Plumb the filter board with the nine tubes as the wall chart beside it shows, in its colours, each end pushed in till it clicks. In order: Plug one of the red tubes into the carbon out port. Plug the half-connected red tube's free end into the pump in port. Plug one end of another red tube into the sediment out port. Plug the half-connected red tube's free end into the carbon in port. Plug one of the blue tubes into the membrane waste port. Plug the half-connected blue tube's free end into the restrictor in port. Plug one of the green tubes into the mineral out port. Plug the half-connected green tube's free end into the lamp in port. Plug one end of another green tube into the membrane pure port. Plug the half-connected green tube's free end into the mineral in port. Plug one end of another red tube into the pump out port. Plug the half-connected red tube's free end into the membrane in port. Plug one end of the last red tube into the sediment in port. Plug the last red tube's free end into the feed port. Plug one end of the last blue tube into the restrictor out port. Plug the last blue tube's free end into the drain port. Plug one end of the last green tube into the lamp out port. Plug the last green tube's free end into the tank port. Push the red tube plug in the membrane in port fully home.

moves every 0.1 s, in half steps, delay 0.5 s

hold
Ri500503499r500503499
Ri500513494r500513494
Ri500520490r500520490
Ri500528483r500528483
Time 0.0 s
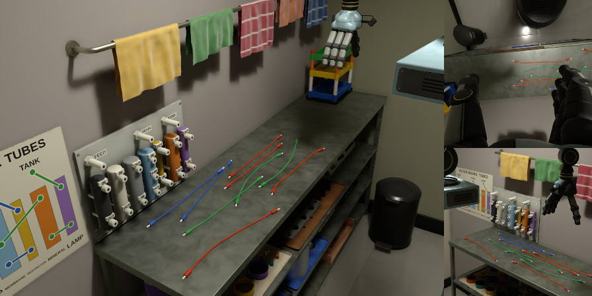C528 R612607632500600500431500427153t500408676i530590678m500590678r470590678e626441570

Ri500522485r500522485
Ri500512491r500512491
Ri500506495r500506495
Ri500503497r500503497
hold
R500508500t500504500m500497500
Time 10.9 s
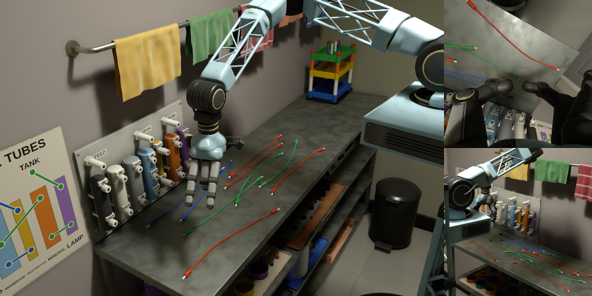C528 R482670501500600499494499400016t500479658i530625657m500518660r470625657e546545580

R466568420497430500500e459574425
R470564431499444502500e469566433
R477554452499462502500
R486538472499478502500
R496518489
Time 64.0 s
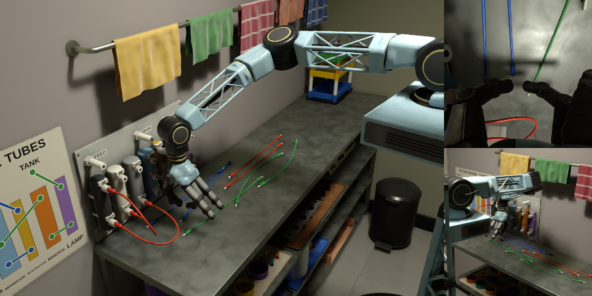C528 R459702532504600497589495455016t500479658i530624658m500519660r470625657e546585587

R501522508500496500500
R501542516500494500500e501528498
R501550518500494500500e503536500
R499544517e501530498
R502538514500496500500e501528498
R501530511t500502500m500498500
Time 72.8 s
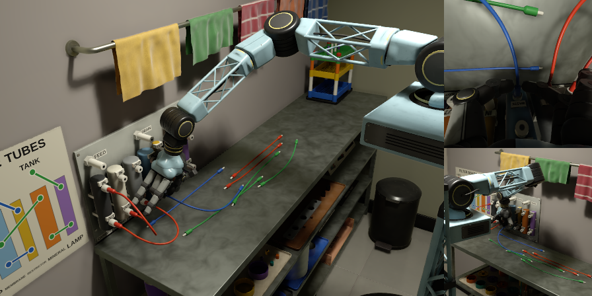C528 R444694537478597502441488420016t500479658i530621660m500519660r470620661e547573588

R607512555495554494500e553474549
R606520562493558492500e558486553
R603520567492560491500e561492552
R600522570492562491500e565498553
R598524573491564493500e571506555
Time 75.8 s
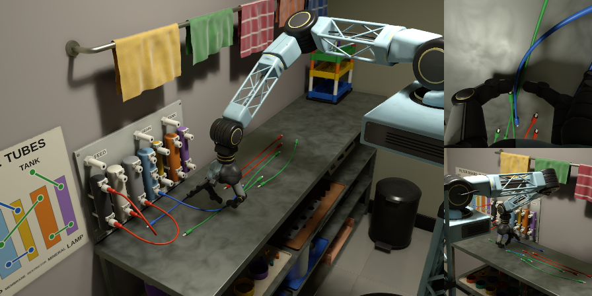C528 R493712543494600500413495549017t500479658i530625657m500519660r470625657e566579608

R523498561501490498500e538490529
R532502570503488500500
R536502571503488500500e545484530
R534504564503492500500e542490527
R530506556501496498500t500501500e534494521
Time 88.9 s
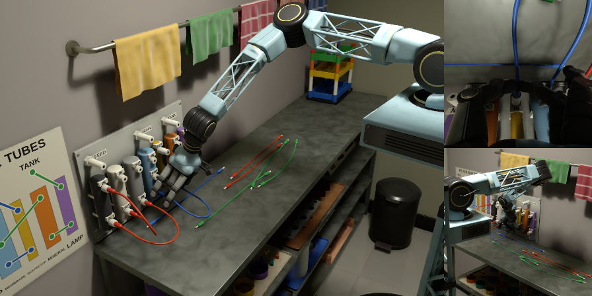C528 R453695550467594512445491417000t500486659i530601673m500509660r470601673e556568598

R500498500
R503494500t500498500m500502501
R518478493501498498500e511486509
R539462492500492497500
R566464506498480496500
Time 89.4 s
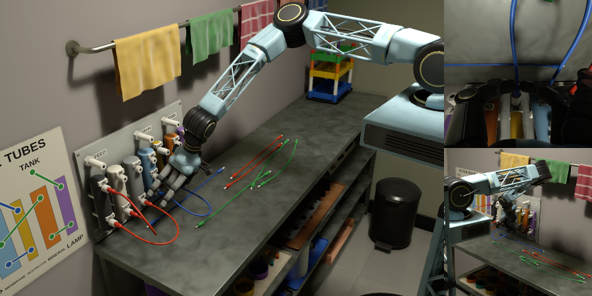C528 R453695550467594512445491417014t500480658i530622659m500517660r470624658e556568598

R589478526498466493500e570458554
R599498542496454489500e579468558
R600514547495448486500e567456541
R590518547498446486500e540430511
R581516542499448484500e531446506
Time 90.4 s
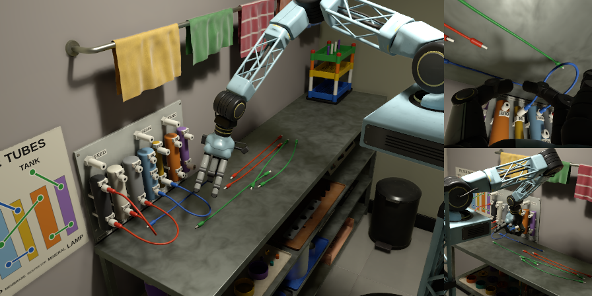C528 R486691560477597495494493400016t500479658i530624657m500518660r470625657e576549611

R601522553508442486500e547502524
R598522550509448489500e541500519
R583522544507458491500e536494515
R561526532506470492500e523500510
R538524519504482495500
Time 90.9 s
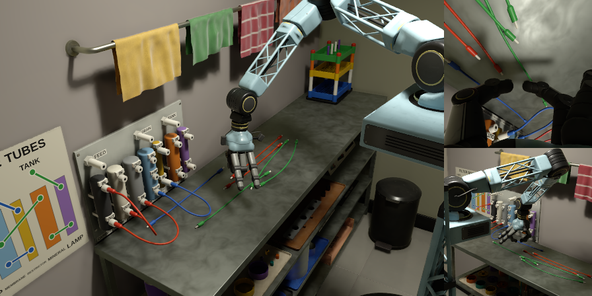C528 R512697573495599491548494413016t500479658i530624657m500518660r470625657e590550619

R517514508502492497500
R503502502
hold
R500500500
R503506502
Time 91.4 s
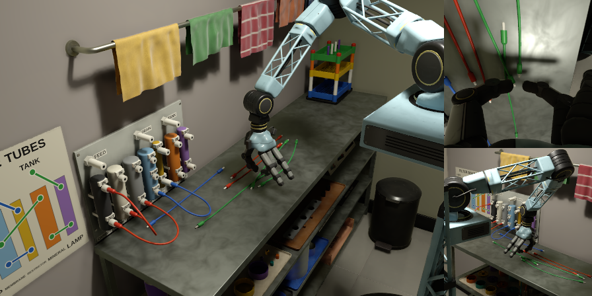C528 R529702582503600495572495430016t500479658i530624657m500518660r470625657e598551623

R512526507503502502500
R517542511505502504500
R515546509505500504500e499530507
R511544509503500502500e501528508
R509538505503502502500e495526504
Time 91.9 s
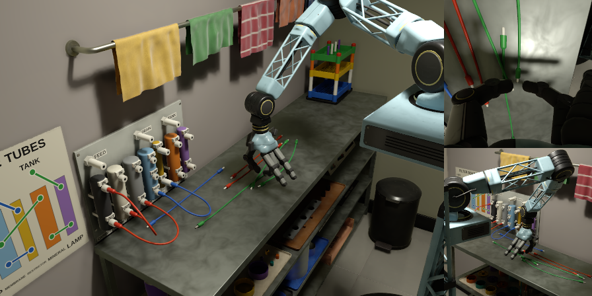C528 R530703582504600496572495431016t500479658i530624657m500518660r470625657e598551623

R506528502t500504500m500497500
R503514500502500501500t500506500m500495500
R503508500m500495500
Rt500501500m500495500
Rt500499500m500495500
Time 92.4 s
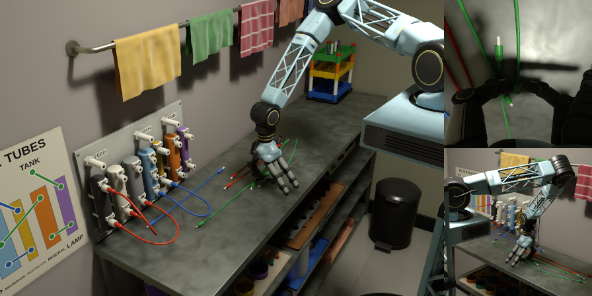C528 R533715585501600500571499430016t500479658i530624657m500518660r470625657e597558624

Rm500494500
Rm500494500
Rm500494499
Rm500494499
Rt500503499i500499501m500497498r500499501
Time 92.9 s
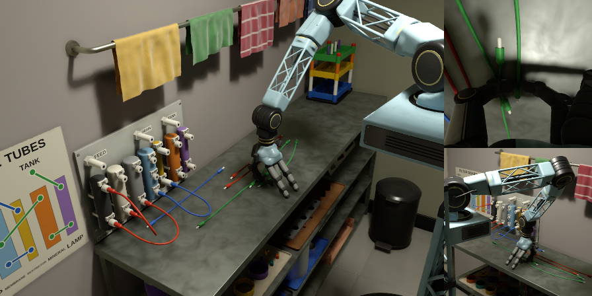C528 R533716585499600501571501430008t500481658i530624657m500512661r470625657e597558624

Rt500507498i500495504m500494495r500496503
Rt500510497i500493506m500490493r500492507
Ri500492506r500492506
Ri500492506r500492506
Ri500492506r500492506
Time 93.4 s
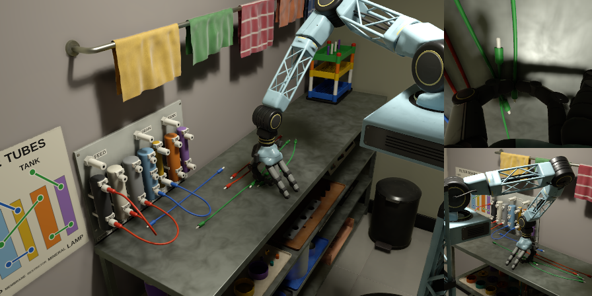C528 R533716585499600501571501430002t500480657i530624658m500505660r470624657e597558624

R501506498t500505498i500492506m500493496r500492506
R500498500t500503499i500492506m500495497r500492506
R498478499500502500500r500494504
R488456493500508500500t500504499i500495503m500495497r500497502
R462438483500520500500m500494497r500499501e493464489
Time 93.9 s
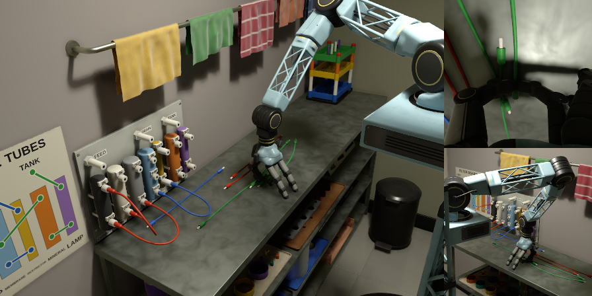C528 R534716585500600500571500430000t500483657i530617663m500505660r470617663e597558624

R436438471497534500500t500505498i500498501m500493496r500497501e477478484
R411452459496552499500t500505498i500497501m500492495r500497501e456494478
R397468453493564499500t500506498i500496502m500491495r500498501
R400474453493570499500t500504499i500499501m500494497r500499501
R405474456493572502500i500503499r500501500e446506471
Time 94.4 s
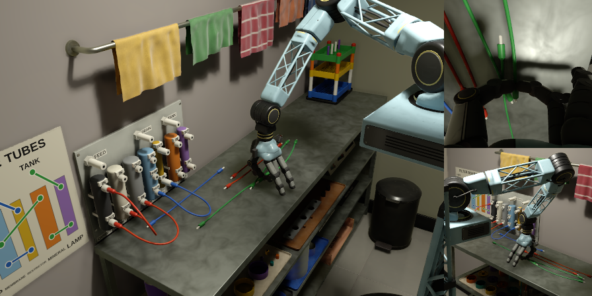C528 R530707583500600500566499425000t500483658i530609669m500506660r470611668e597552623

R408474459493572502500t500504498i500504498r500502499e451506472
R406476458494570505500m500493496e447502467
R400474456495570506500t500505497m500492495r500500499e443494459
R399478454495566506500i500498501m500491495r500498501e439500455
R403492465496554505500i500497502r500497502
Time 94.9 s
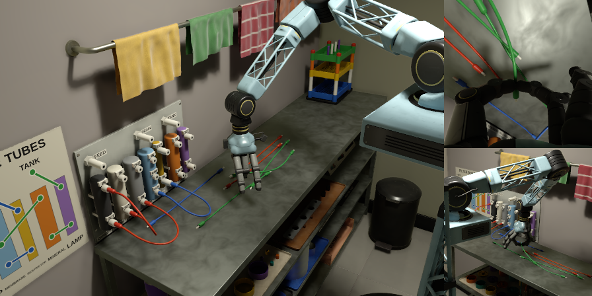C528 R504697571499600494512495401000t500483658i530607670m500506661r470608670e582553616

R416508481496540505500t500504498i500499501m500493496r500499501
R442526496498522503500i500501499r500502499
R469530507500508503500i500503498r500503498
R488518509i500503498r500503498
Rr500502498
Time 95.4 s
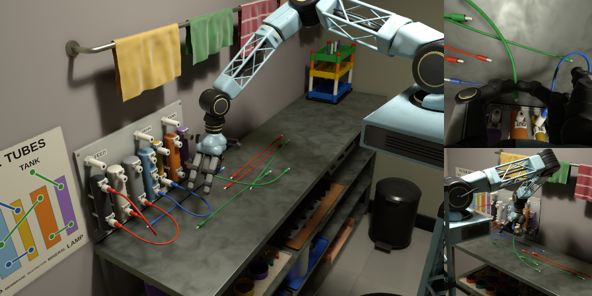C528 R475692559491599493449489415000t500484658i530608670m500506661r470608670e566553605

R502500501500500500500i500502499r500502499
hold
hold
R492488501502504501500
R483478502500506503500i500501499
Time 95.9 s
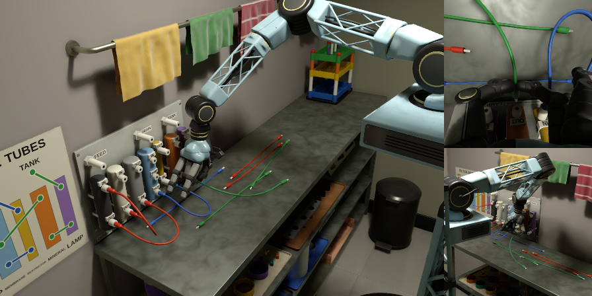C528 R468697560489599493444488418000t500483658i530611668m500506661r470610668e561558601

R486482502500504500500r500500499
R496496502500502500500i500500499
R498502503i500499500
R495504504r500501500
R492506504e499514502
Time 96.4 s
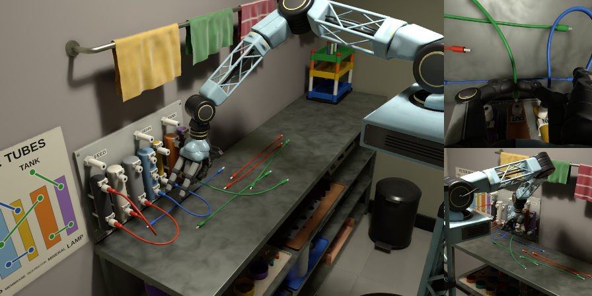C528 R466694560488599494441488420000t500483658i530612667m500506661r470612667e560557600

R491506505502500501500e499512502
R491502508504500505500
R492496507507502511500
R491496508509502512500t500505498i500499501m500492496r500499500
R488496509509502512500t500505497i500497502m500492495r500498501
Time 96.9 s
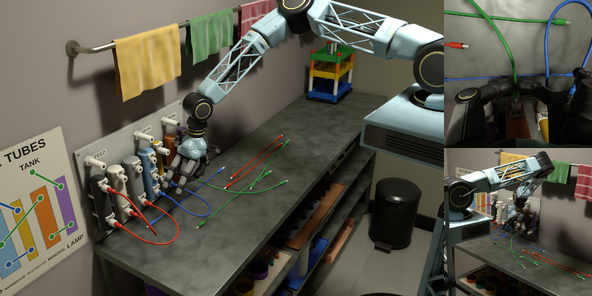C528 R465695561488599494441488420000t500483658i530611667m500506661r470613666e560558600

R486496515507502511500t500506497i500496503m500491494r500497502
R485494516505500506500i500495503m500490494r500494504
R487496513t500507496i500494504m500489493r500494504
Rt500508496i500494503m500488493r500495503
Ri500494503m500487492r500496502
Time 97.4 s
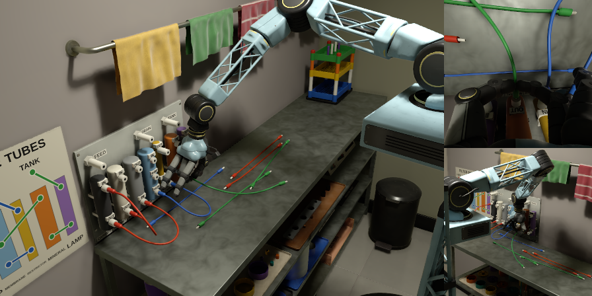C528 R463695563480598501441488420000t500483659i530610668m500506661r470611667e559554598

Ri500494503r500496502
R490496510t500509495i500495503m500486491r500495503
R498496503i500495503r500494503
R505496496
R505498496
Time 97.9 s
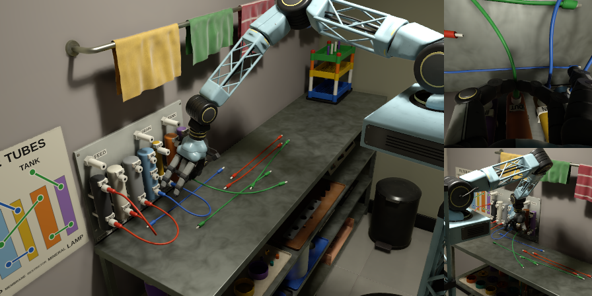C528 R462695563478598502441488420000t500484659i530601673m500506661r470603672e558553597

R504498498i500498501r500497501
hold
Rr500498501
Rm500487492
R501498498t500505497i500507496m500493494r500507496
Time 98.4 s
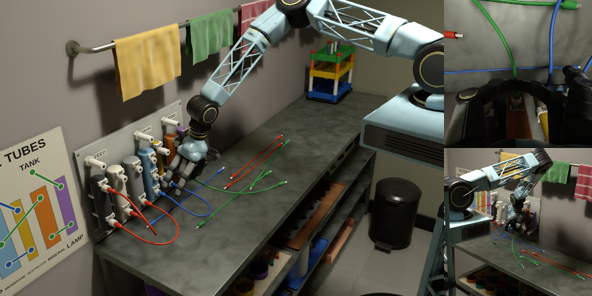C528 R462695563478597502441488420000t500485658i530596676m500506661r470597675e558552597

R500498500t500499498i500517491m500504497r500519490
Rt500495500i500521487m500512499r500522486
Rt500495500i500519488m500512499r500520486
R500498500t500495500i500514489
R503494500t500498500i500510492r500508493
R518478493500504500500
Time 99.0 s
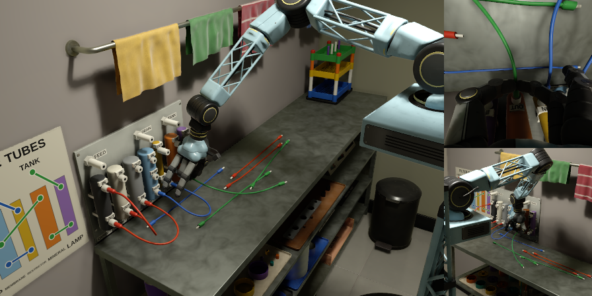C528 R462694563478598502441488420002t500484658i530606671m500508660r470608670e558552597

R539462489500510500500e520456503
R569464496500524497500
R594478507498542496500
R602498516496556495500e509416466
R601512520495562494500e496428456
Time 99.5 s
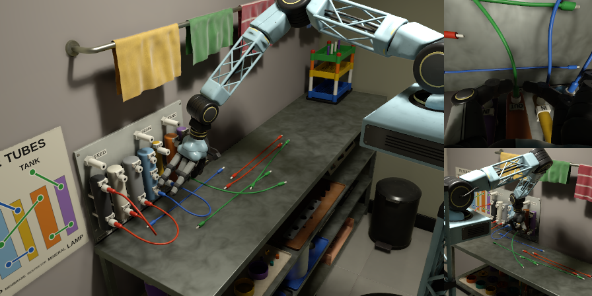C528 R464692563478597502440488421017t500479658i530625657m500519660r470623658e559549597

R596518524493566492500e504454475
R594520525493570492500e512474497
R595518528492574494500e518484506
R592516526492576497500e521486512
R593518524492578497500e525490517
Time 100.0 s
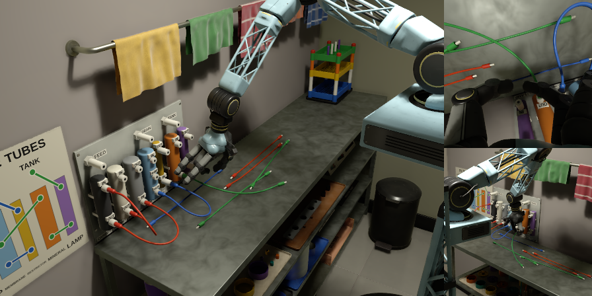C528 R490689565484598509410489457017t500479658i530625657m500519660r470624657e564530591

R596518526492578497500e528492522
R600518527491576498500
R602518526492574501500
R602520526492568501500
R599520526493562499500e554510547
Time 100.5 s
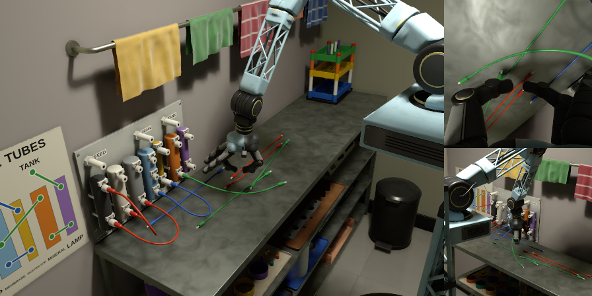C528 R513693571493599510403491520017t500479658i530625657m500519660r470624657e569524593

R587522522494552501500
R565524515496536502500
R538522509499522502500
R515512504500510500500
hold
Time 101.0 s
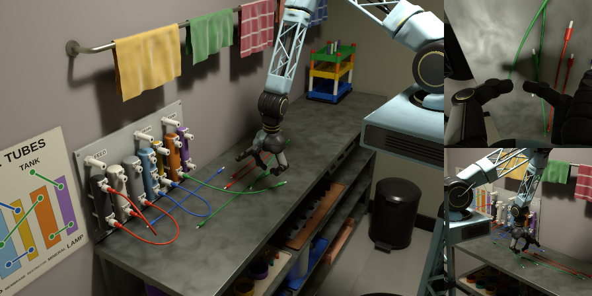C528 R541698579498600506437494577017t500479658i530625657m500519660r470624657e581524602

hold
R500500500
R496508499
R484526495
R473542492500498500500
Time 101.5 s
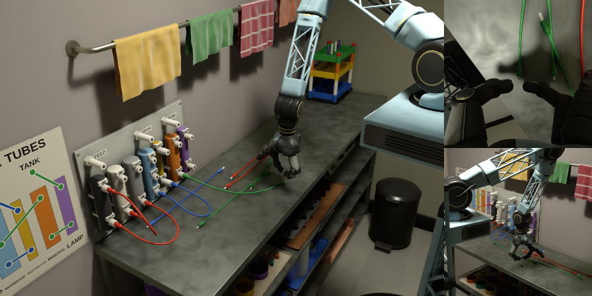C528 R550703581497600505453495588017t500479658i530625657m500519660r470624657e588528609

R473546492
R479542494500498500500
R488536496500498500500
R494526498500498500500t500504500m500498500
R498512499t500506500m500495500
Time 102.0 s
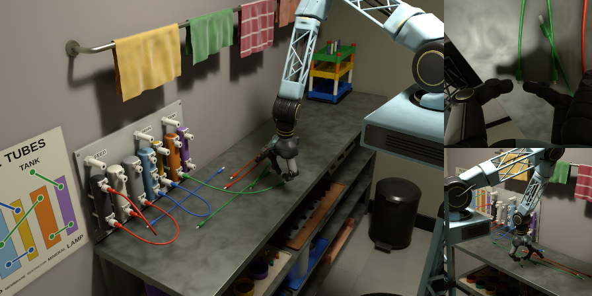C528 R547708580498600505452495588017t500479658i530625657m500519660r470624657e584534610

Rt500506500
Rm500495500
R499500502t500503500m500495500
Rt500503500m500495500
Rt500503500m500495500
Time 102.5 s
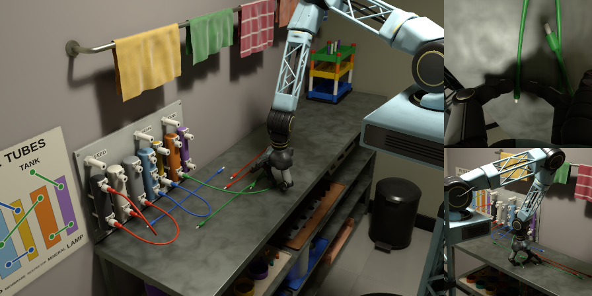C528 R544716579498600504451495587010t500483657i530625657m500516660r470624657e580542611

Rt500499500m500498500
Rt500502499i500499501m500496498r500499501
Rt500505497i500495504m500491495r500496503
Rt500508496i500491507m500488493r500493506
Rt500505497i500492506m500491495r500492506
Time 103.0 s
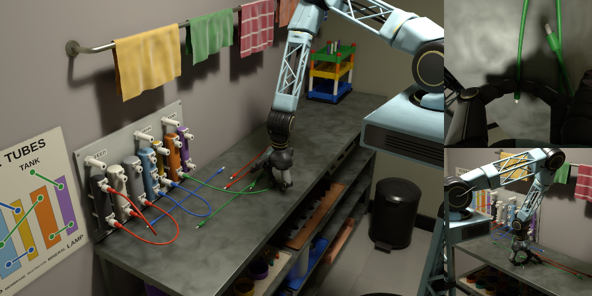C528 R544716579498600504451495587002t500486658i530625657m500511661r470624657e580542611

Rt500503499i500492506m500495498r500492506
Ri500492506r500492506
Ri500492505m500494497r500492505
R501500498t500504498i500492505m500493496r500492505
R498492499500496500500t500505497i500492505m500491495r500492505
